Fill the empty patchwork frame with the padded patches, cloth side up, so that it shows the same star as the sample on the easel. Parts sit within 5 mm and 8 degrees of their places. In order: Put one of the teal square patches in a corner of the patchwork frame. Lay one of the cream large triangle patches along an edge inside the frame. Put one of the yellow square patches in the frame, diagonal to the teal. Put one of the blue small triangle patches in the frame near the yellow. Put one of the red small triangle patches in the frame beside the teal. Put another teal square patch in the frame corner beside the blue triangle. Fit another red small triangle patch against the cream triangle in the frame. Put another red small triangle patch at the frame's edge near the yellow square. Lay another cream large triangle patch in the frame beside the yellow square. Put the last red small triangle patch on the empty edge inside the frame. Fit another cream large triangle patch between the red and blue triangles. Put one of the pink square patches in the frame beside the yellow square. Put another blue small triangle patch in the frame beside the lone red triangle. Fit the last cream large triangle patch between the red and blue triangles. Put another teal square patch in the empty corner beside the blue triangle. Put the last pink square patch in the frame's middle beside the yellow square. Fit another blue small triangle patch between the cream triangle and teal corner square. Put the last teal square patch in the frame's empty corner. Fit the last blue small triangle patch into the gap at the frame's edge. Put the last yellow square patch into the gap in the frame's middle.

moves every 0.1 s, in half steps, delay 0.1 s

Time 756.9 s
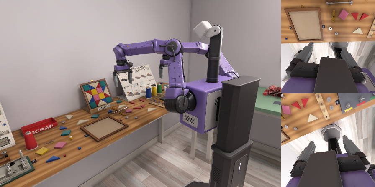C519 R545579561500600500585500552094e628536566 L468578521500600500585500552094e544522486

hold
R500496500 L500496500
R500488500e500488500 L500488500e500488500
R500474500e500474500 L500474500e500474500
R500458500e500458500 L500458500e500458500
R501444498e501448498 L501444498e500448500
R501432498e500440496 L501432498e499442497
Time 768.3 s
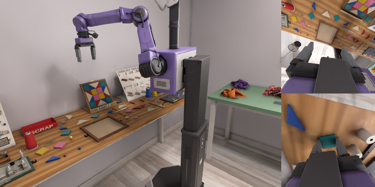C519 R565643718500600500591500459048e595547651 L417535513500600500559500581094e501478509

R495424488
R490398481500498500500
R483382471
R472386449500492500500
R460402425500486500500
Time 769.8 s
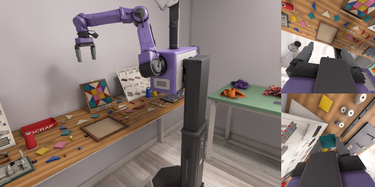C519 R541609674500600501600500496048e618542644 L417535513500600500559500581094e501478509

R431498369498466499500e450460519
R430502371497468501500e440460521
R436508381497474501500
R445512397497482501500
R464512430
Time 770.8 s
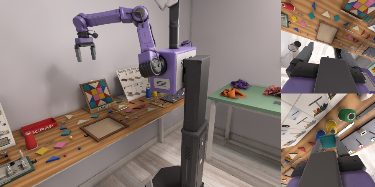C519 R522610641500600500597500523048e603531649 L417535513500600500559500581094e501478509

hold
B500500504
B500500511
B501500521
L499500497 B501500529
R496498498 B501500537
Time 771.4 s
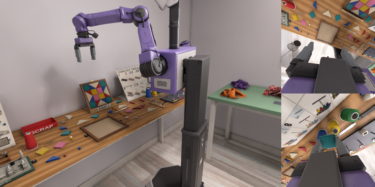C519 R519610640500600500597500525048e599531650 L418535509500600500557500582094e501478507

B501500544
L500500496 B502500552
B502500558
R498500499 B503500564
B503500570
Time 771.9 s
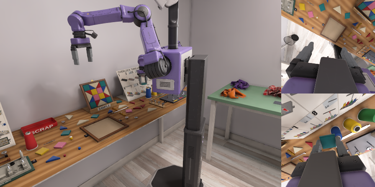C519 R499610632500600500591500541048e576531655 L421535485500600500542500591094e503478498

R498500499500498500500 B503500575
B502500579
L502500496 B502500582
B503500584
R501498498 B503500586
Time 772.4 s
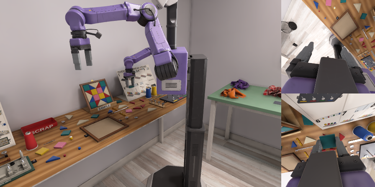C519 R469610611500600500576500565048e537531654 L434535449500600500516500599094e510478483

B503500587
L500500500 B503500587
R501500498 B503500586
B503500585
B503500582
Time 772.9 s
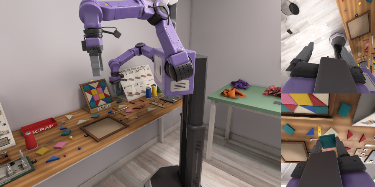C519 R444610579500600500553500585048e496531641 L460535413500600500485500599094e523478470

B503500579
B503500574
B502500569
B502500563
R501498503 B502500558
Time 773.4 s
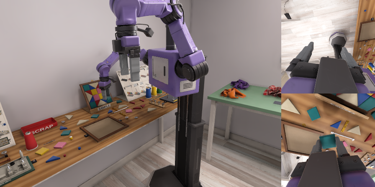C519 R431610544500600500527500596048e463531618 L492535390500600500458500591094e537478462

L499500502 B502500551
R501500503 B502500544
B501500535
B501500527
L499498502 B501500519
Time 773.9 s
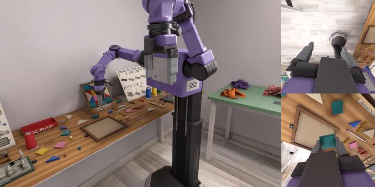C519 R428610522500600500510500600048e447531600 L516535380500600500443500582094e546478459

B501500511
R498500504500502500500 L496498503
hold
hold
hold
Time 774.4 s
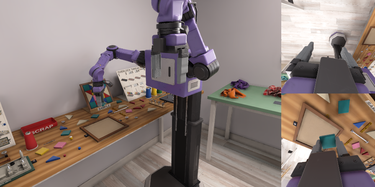C519 R428610517500600500506500600048e444531596 L520535379500600500440500580094e548478458

hold
hold
R521514486500508500500
R543530473500520500500
R572550456500542500500
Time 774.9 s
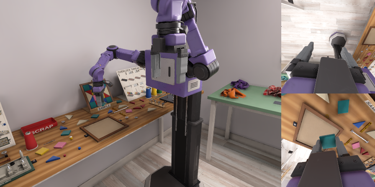C519 R428610517500600500507500600048e444531596 L520535379500600500440500580094e548478458

R592562444500562500500
R607570436500578500500
R612574432500584500500
R606570436497578501500
R596562442497566501500
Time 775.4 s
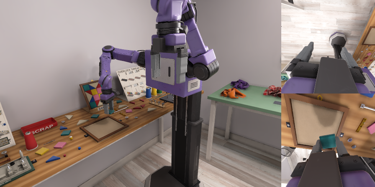C519 R445622507500600501545499589048e437531582 L520535379500600500440500580094e548478458

R575548456496546500500
R555534468498530499500
R533520481498516499500
R519510490
hold
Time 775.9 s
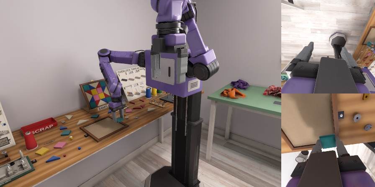C519 R459631498500600500571500571048e433536567 L520535379500600500440500580094e548478458

hold
hold
hold
R503520499
R503540499
R503548499e496528487
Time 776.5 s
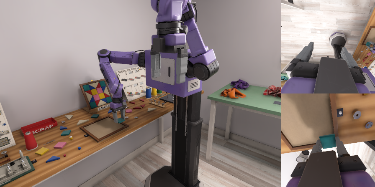C519 R460632498500600500572500570048e433537566 L520535379500600500440500580094e548478458

R503542499e497530494
R500530500e498522495
R500520500500502500500
R500512500
R500508500
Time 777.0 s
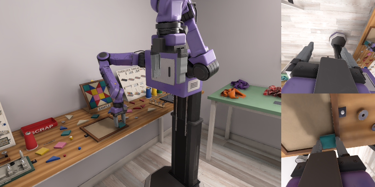C519 R460640497500600500572500570048e432541564 L520535379500600500440500580094e548478458

hold
hold
R500502500500500500510
R500502500500500500504
hold
hold
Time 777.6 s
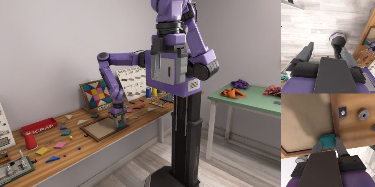C519 R460641498500600500572500569048e432542563 L520535379500600500440500580094e548478458

hold
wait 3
R503490499
R499478502498500499500
R485458508
R462442516498500499510
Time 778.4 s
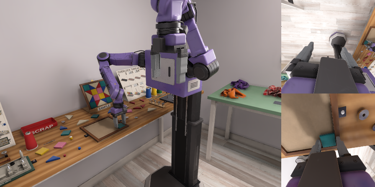C519 R460640497500600500572500569052e432541564 L520535379500600500440500580094e548478458

R430438531
R403442544500502500500
R382450554
R373454558
R370456559502502501500
